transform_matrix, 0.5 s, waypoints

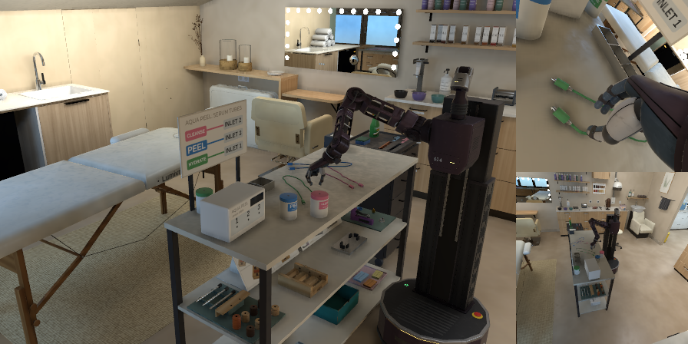R 455 -428 933, -1 -1 -100, 57 -82 0, 26, tips 12 20 105, 20 58 106, 6 59 106, -9 34 56, -18 32 50. Base. Camera 2021 721 1713, -67 -65 -35, -69 72 0
matrix: 0.820 0.572 -0.007 0.455 0.572 -0.820 -0.005 -0.428 -0.009 0.001 -1.000 0.933; gripper: 0.026; thumb: 0.012 0.020 0.105; index: 0.020 0.058 0.106; middle: 0.006 0.059 0.106; ring: -0.009 0.034 0.056; little: -0.018 0.032 0.050
base: 0.000 0.000 0.000

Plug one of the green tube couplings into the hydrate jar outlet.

matrix: 0.872 0.487 -0.058 0.475 0.486 -0.873 -0.034 -0.410 -0.067 0.001 -0.998 0.876; thumb: 0.013 0.020 0.105; index: 0.020 0.057 0.106
